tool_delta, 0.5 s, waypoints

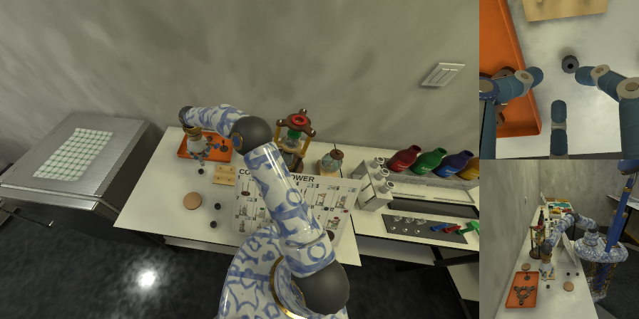R -178 675 511, 1 100 0, -70 1 -71, 38, tips 0 -27 147, 24 13 147, -24 13 147. Base. Head 8 53. Camera 775, 0 80 60, 100 0 0

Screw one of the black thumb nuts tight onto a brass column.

R499522580499499491501i501501500m500500499
